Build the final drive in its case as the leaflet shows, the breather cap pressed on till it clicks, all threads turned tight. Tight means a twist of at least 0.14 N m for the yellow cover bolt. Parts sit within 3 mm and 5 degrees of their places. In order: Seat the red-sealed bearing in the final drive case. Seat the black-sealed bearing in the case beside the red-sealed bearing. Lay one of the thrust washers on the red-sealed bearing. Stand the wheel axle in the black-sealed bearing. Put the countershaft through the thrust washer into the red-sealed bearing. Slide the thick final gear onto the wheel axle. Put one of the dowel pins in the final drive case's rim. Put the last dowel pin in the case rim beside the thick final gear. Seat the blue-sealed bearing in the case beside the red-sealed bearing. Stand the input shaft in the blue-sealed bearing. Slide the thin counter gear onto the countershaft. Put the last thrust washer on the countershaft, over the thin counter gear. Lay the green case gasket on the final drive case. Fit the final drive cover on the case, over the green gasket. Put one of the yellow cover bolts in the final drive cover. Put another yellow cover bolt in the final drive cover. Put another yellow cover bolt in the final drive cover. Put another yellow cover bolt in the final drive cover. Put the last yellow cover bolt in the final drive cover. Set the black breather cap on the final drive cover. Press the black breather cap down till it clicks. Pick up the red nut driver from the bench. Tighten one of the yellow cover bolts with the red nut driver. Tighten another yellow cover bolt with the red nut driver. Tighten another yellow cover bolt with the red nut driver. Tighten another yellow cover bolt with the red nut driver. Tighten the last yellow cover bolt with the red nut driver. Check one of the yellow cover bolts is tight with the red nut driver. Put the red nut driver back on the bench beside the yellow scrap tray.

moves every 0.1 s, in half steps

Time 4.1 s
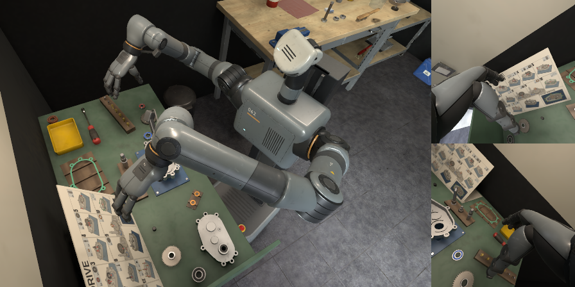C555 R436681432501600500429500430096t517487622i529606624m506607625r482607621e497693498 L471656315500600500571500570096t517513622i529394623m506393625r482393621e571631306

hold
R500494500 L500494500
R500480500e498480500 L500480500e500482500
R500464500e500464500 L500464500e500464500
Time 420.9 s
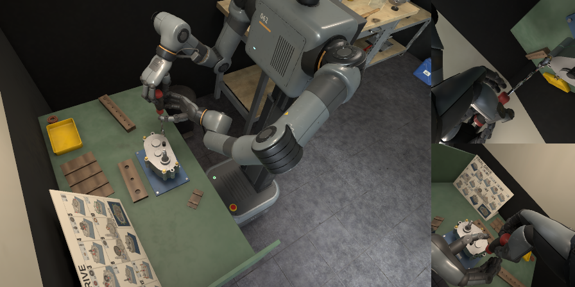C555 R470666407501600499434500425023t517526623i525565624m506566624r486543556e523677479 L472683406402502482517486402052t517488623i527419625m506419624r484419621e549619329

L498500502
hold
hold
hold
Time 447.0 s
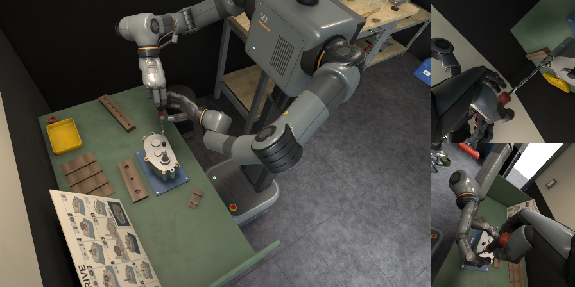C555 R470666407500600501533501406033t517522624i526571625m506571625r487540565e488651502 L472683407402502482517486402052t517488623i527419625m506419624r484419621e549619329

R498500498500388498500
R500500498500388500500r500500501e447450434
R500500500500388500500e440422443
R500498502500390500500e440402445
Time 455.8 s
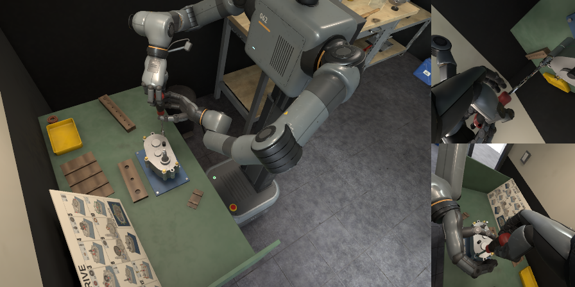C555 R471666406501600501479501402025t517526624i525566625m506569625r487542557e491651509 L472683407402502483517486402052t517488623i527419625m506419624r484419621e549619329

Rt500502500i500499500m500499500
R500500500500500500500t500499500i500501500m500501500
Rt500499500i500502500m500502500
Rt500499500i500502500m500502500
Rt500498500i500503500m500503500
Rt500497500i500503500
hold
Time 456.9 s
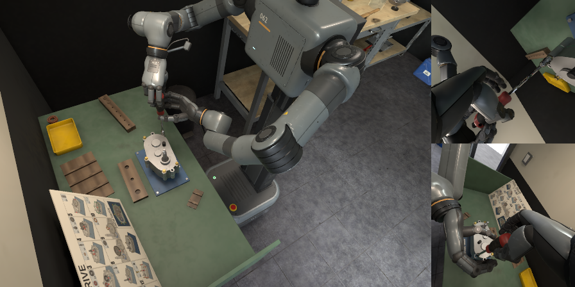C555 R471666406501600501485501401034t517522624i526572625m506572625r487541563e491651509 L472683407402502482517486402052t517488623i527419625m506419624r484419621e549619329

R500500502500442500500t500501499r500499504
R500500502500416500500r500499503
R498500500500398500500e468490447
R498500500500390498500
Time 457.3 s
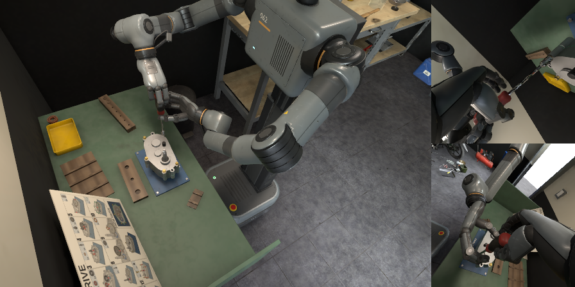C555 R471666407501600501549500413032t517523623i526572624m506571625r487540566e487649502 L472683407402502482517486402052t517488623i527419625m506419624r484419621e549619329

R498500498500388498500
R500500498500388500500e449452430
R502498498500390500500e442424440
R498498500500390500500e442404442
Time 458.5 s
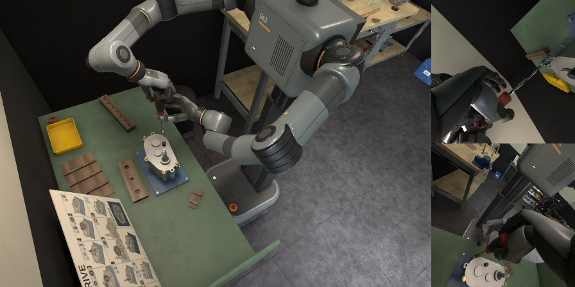C555 R470666407501600500595499531030t517522624i525567625m506569624r487540566e469622477 L472683407402502483517486402052t517488623i527419625m506419624r484419621e549619329

R502500500i500496500
Rt500503499i500499499
Rt501508499i500497499m500498500r500500499
Rt501509499r500500497
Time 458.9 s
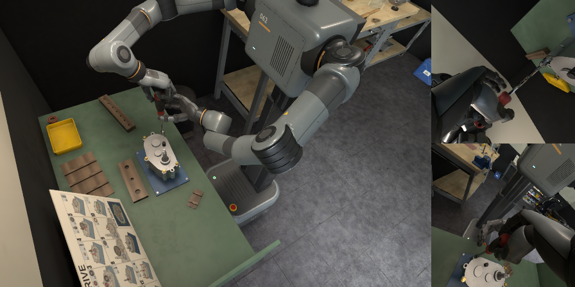C555 R470666407501600500595499531028t517523623i525566625m506569624r487540566e469622477 L472683407402502483517486402052t517488623i527419625m506419624r484419621e549619329

R500500500500508500500i500496499m500497499e498492504
R500500500500530500500t500508499i500495499m500496499r500500497e496484524
R500500500500558500500t501510498i499494498m500495498r500500497
R502500502500584500500t501511497i499493498
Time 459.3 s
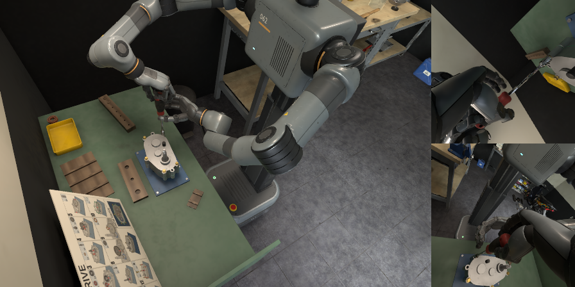C555 R470666406501600501600499501027t516524623i525566624m506568624r487540562e468621482 L472683406402502482517486402052t517488623i527419625m506419624r484419621e549619329

R502500504500604500500t502513497m500494498r500500497
R502500504500612500500t502515496i499492498m500494498r500500497e525512598
R502500500500612500500t502514497
R504500498500612500500r500501498
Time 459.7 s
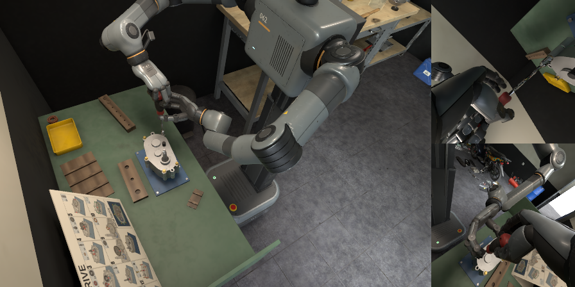C555 R470666407501600502568501427026t516524623i525566624m506568624r487540559e473622502 L472683407402502483517486402052t517488623i527419625m506419624r484419621e549619329

R502500498498610500500r500501498
R502500498498604502500
R502500500498592502500
R502500500498562500500r500501499
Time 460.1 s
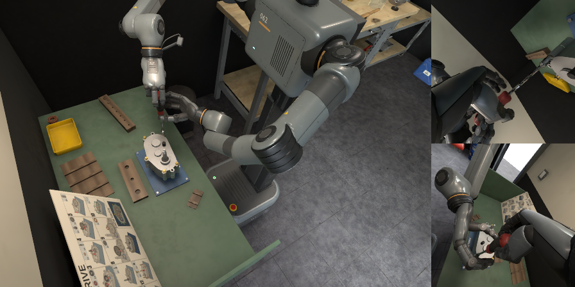C555 R471666407500600501503501400026t516524623i525565624m506568624r487541557e478614516 L472683407402502483517486402052t517488623i527419625m506419624r484419621e549619329

R500500498498532500500
R513502489500510500500e502538494
R517500485500504502500t502510498i500495499m500496499r500501500e517618483
R498498500500514502500e544668479
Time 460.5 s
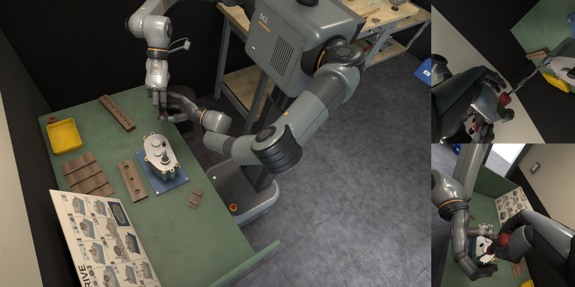C555 R473666405500600500493500400026t516524623i525566625m506568624r486543556e480623516 L472683407402502482517486402052t517488623i527419625m506419624r484419621e549619329

R487498507500520500500t502512498i500494499m500495499e559664466
R491500507500520500500t502513497i499493498m500494498e564640451
R493500508502516500500t501506499i500497499m500497499e549594458
Rt500499500i500500499m500500499e524540480
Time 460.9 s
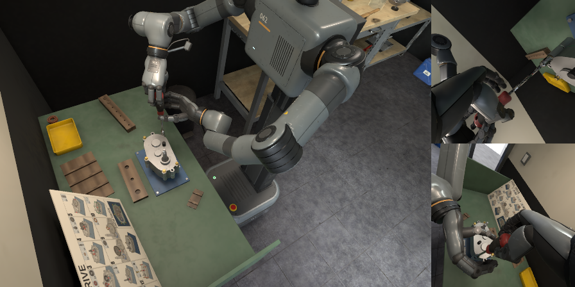C555 R471666406501600500480500402027t517524623i525566625m506568624r486543556e492653508 L472683407402502483517486402052t517488623i527419625m506419624r484419621e549619329

Rt500499500i500501500m500501500
Rt500498500i500502500m500502500
hold
hold
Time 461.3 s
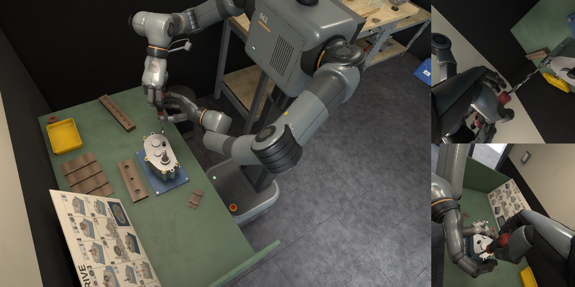C555 R471666407501600500480501402031t517522623i525568625m506571624r486543556e493654507 L472683407402502482517486402052t517488623i527419625m506419624r484419621e549619329

R502500500500486500500
R502500500500464500500t500501500i500503500r500498504
R500500500500434500500r500499505
R498502502500408500500r500499505
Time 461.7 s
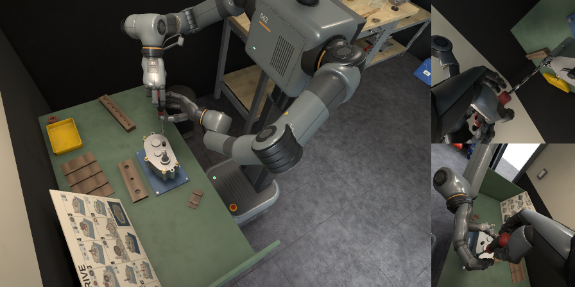C555 R471666407500600501516501401032t517523623i526571625m506571624r487542560e491652506 L472683407402502483517486402052t517488623i527419625m506419624r484419621e549619329

R496500502500394498500m500500501r500499505e462486445
R498500500500390498500r500499505
R500500498500388500500e451462430
R500498498500388500500e440430441
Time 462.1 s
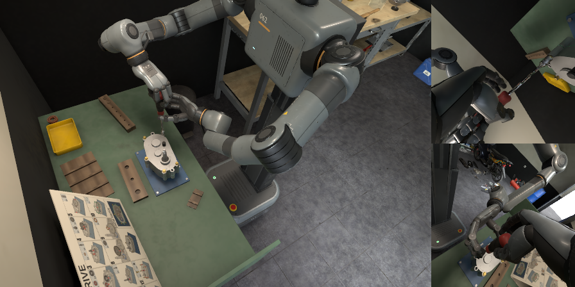C555 R471666407501600500578500437032t517523623i526571625m506571625r487541565e482647493 L472683407402502482517486402052t517488623i527419625m506419624r484419621e549619329

R500498498500390500500r500500501e436406445
R498500502500392500500e444398444
R498500502500406500500e460412445
R498500500500428500500m500499500e475434454
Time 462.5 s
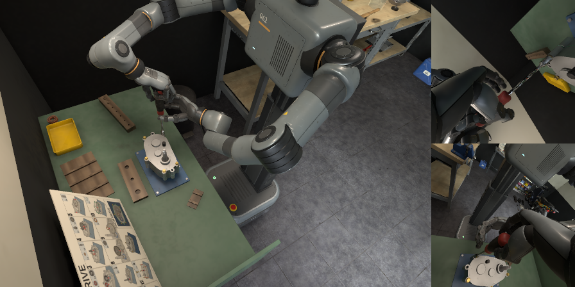C555 R470666407501600500598499518032t517523623i526571625m506571625r487541566e470627481 L472683407402502482517486402052t517488623i527419625m506419624r484419621e549619329

R500500500500456500500t500505500i500495500m500494500
R500498502500482500500
Rm500494500
Rt501500500i500499500m500499499
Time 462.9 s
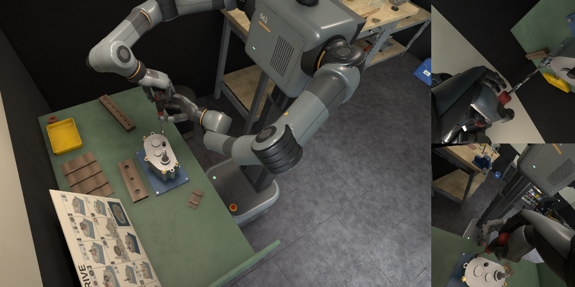C555 R470666407501600500595499531026t517525624i525567625m506566625r487541566e469623477 L472683407402502482517486402052t517488623i527419625m506419624r484419621e549619329

R500500500500500500500t501507498i500498499m500497498
Rt501513497i500495499m500494498r500500497
R502500498t501517495i499493498m500492497
Rt501515496r500500497e498492500
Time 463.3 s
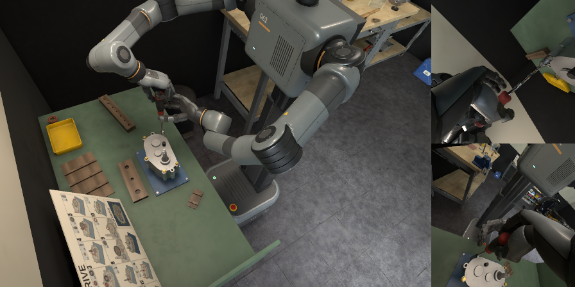C555 R470666407501600500595499531023t517527623i525567624m506566625r487541564e469623477 L472683407402502483517486402052t517488623i527419625m506419624r484419621e549619329

R502500500500514500500t501515496i499492498m500492497r500500497e497486512
R500500502500538500500r500500497e498486532
R500500502500566500500
R502500502500592500500r500500497
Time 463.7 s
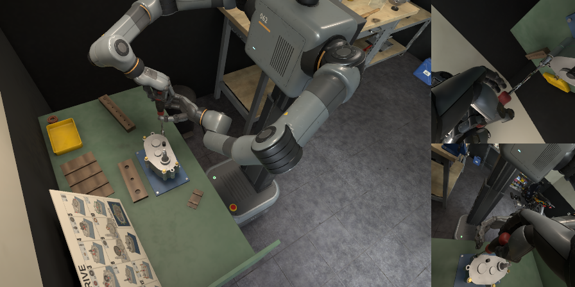C555 R470666406501600501600499495023t517527623i525567624m506566625r487541561e469621483 L472683406402502482517486402052t517488623i527419625m506419624r484419621e549619329

R502500502500606500500
R502500502500612500500e527510600
R502500502500612500500r500501498
R502500500498612500500
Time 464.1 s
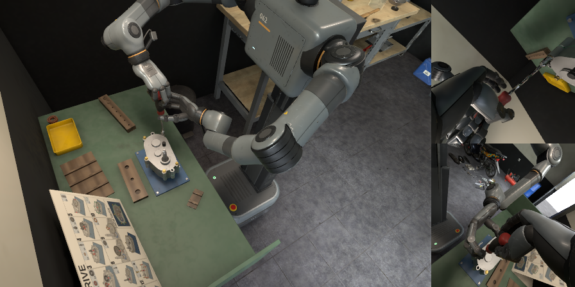C555 R470666407501600501564501423023t516527623i525566624m506566624r487541558e473622503 L472683407402502483517486402052t517488623i527419625m506419624r484419621e549619329

R502500498498608500500
R502500498500602500500r500501499
R502500498500584500500
R502500500498552502500
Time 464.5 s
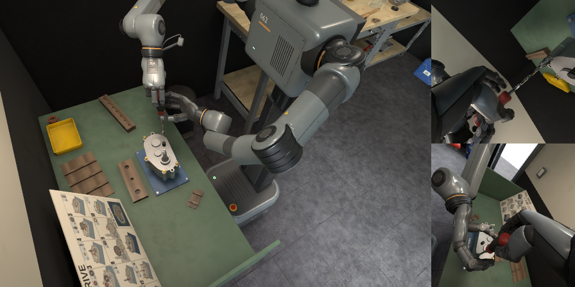C555 R471666407501600501501501400023t516527623i525566624m506566624r486542557e478613516 L472683407402502483517486402052t517488623i527419625m506419624r484419621e549619329

R502500498498524502500
R515502487e507564490
R513500489500508500500e527648484
R494498504500518500500e550674474
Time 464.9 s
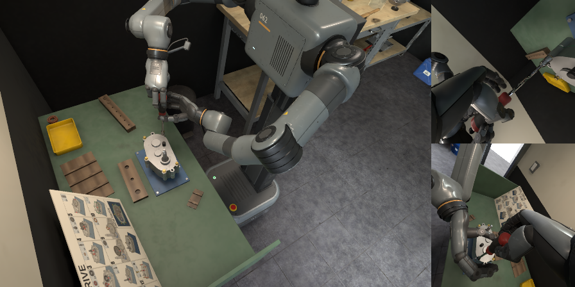C555 R473666405501600500491500400023t516527623i525566624m506566624r486542557e481627516 L472683407402502482517486402052t517488623i527419625m506419624r484419621e549619329

R489498507500520502500e561658458
R491500507502520500500t501511497i500495499m500494498e564630449
R496500506502514500500t500504499i500498499m500498499e543576463
R498500504t500499500i500501500m500501500
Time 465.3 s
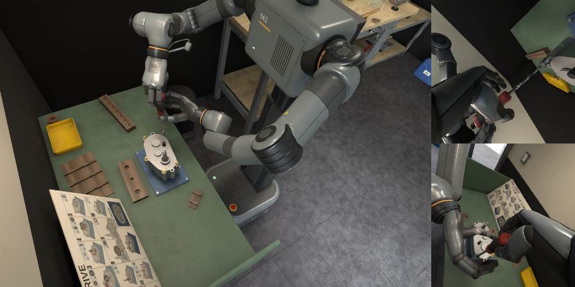C555 R471666406501600500479500402025t516526623i525567624m506566625r486542557e493653508 L472683407402502482517486402052t517488623i527419625m506419624r484419621e549619329

Rt500499500i500502500
Rt500499500i500502500m500502500
R500500500t500498500i500503500m500502500
Rm500503500
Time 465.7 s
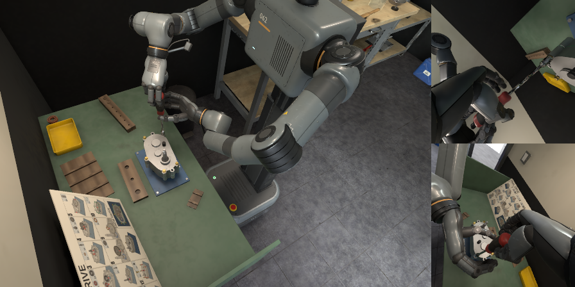C555 R471666406501600500479500402029t516524623i526570624m506569625r486542557e493654507 L472683407402502483517486402052t517488623i527419625m506419624r484419621e549619329

Rm500502500
R502500500500496500500m500502500r500499504
R500500500500476500500t501500500r500499505
R498500502500452500500r500499505
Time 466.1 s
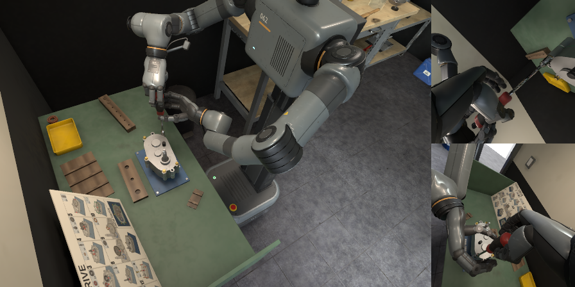C555 R471666406501600500492500400032t516523623i526571624m506571625r487541561e493654507 L472683407402502483517486402052t517488623i527419625m506419624r484419621e549619329

R498500502500424500500r500499506
R500500502500402500500r500499505e467488455
R498500500500392498500
R498500498500388498500r500500502
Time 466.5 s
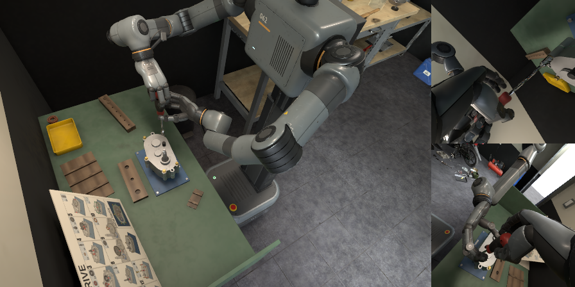C555 R471666407501600500561500421032t517523623i526571624m506571625r487540566e486651499 L472683407402502482517486402052t517488623i527419625m506419624r484419621e549619329

R500500498500388500500e447450434
R502500500500388500500e438420443
R500498500500390500500e438400445
R496498502500396500500e450402442
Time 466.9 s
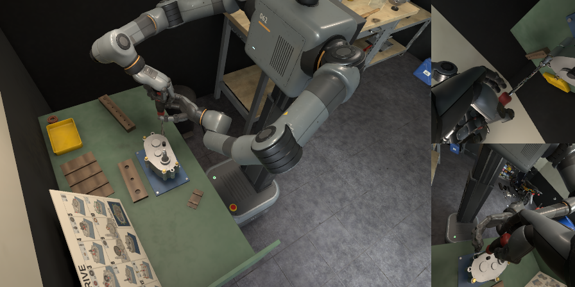C555 R471666407501600500600499493032t517523623i526571624m506571625r487540567e474635485 L472683407402502482517486402052t517488623i527419625m506419624r484419621e549619329

R496500502500414500500e468422449
R500500500500438500500t500502500i500498500m500497500e481444462
R500500500500468500500t500504500i500496500m500495500
R500500500500490500500t500504500m500495500
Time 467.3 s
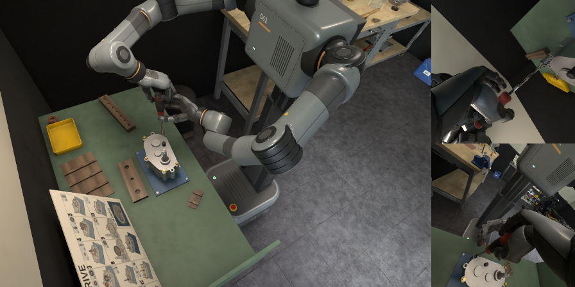C555 R470666407501600501595499531028t517524623i525568624m506569625r487540567e469622477 L472683406402502482517486402052t517488623i527419625m506419624r484419621e549619329

Rt500499500i500496500m500500499
Ri500496500m500500499
Ri500495500
Rt500504500i500500499m500498500
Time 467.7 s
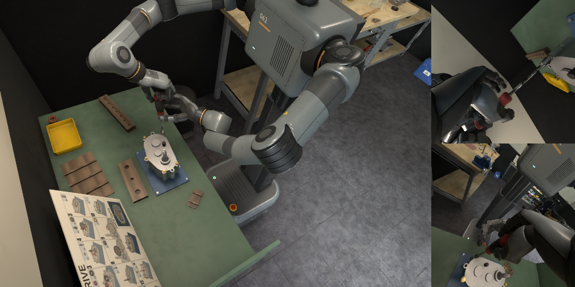C555 R470666407501600501595499531028t517522624i525564625m506569624r487540567e469623477 L472683407402502483517486402052t517488623i527419625m506419624r484419621e549619329

Rt500510498i500500499m500496499r500500498
Rr500500497
Rt501509498i500498500m500495499
Rt501509498i500496499m500494498r500500497
Rm500493498r500500497
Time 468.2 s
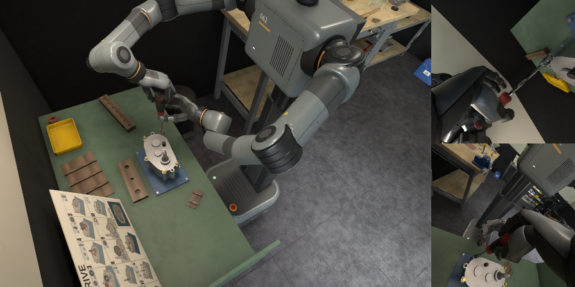C555 R470666407501600500595499531025t517526623i525565624m506569625r487540564e469623477 L472683407402502483517486402052t517488623i527419625m506419624r484419621e549619329

Rt501509498i500496499
R500498500500504500500t501512497i500495499m500492497r500500497
R500498500500522500500t502521494i499491498m500488496e497484518
R500500500500548502500t502525492i499490497m500486495r500500497
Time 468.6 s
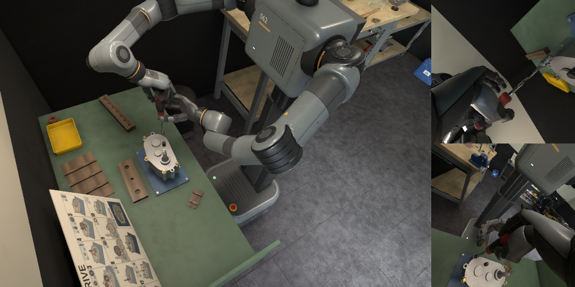C555 R470666406501600501597499524024t517526623i525564624m506569624r487541560e469621478 L472683406402502482517486402052t517488623i527419625m506419624r484419621e549619329

R500500502500578502500t502526492i499489497m500485495r500501498
R502500502500600500500t503529489i499488496m500484494r500501498
R502500502500610500500t504533487i499487495m500482492
R502500502500612500500t504534486i499486495m500481492r500501499
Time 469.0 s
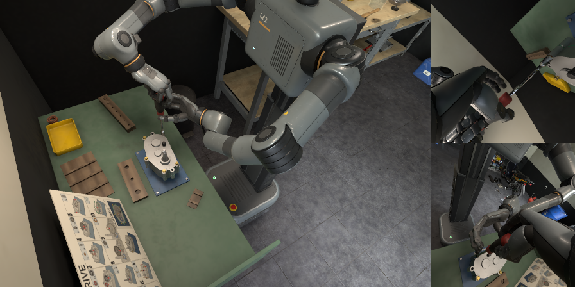C555 R470666406500600501590500457022t517527623i525563624m506568624r487541558e471622495 L472683407402502483517486402052t517488623i527419625m506419624r484419621e549619329

R502500500498612500500r500501499
R502500500498610500500e533480589
R502498500500606500500
R502500498500600500500
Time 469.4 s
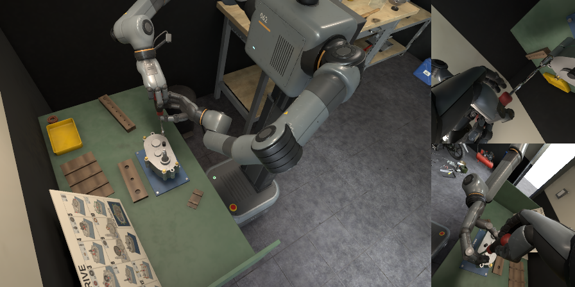C555 R471666407501600502530501405022t517527623i525562624m506568624r486542557e477617513 L472683407402502483517486402052t517488623i527419625m506419624r484419621e549619329

R500500498498572500500
R500498500498538500500
R509500493500516502500e502516500
R519500485t504529489i499489496m500483493r500501499e511592487
